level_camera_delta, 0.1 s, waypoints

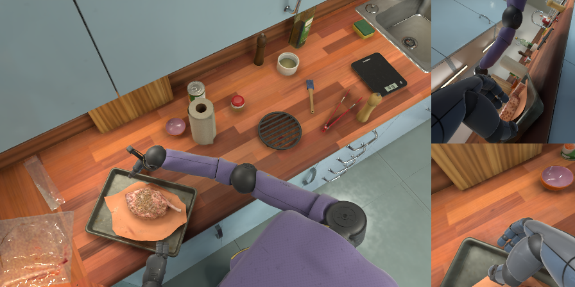R -308 1144 461, -66 65 -37, 20 63 75, 35, tips 17 15 106, 26 65 107, 7 65 107. L -193 1143 176, -17 75 64, -21 60 -77, 35, tips 17 -15 106, 26 -65 107, 7 -65 107. Camera 1199, -1 89 45, 100 1 0

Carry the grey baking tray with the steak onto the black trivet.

R500528498502500500492t500505500i500494500m500500500 L502528502501499500489t500495500i500506500m500506500
